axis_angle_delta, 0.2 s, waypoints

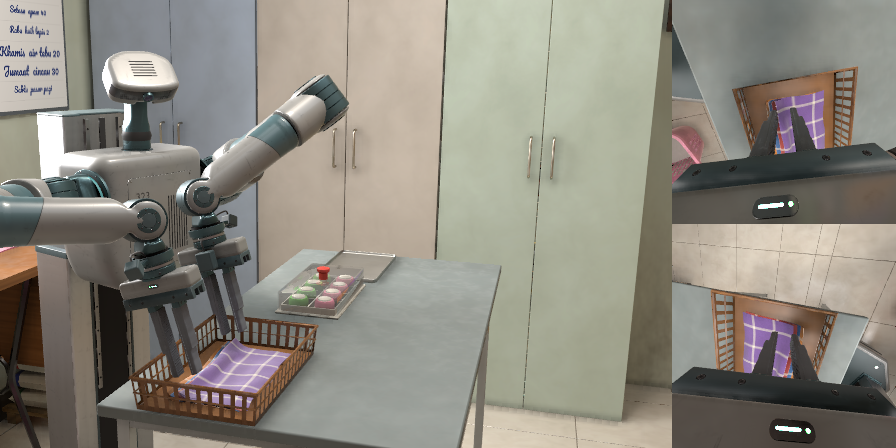R 499 -302 60, 25 11 -96, -91 -32 -27, 24. L 429 -107 61, 26 7 -96, 91 32 27, 24. Base. Camera 1380 -1154 569, -55 81 -21, 82 57 2

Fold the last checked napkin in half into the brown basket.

right position: 0.4 0.2 2.1; rotation: -0.33 0.94 0.00 4.5; gripper: 2.8
left position: 0.4 0.2 2.0; rotation: -0.33 0.94 0.00 4.5; gripper: 2.8
base: 0.0 0.0 0.0
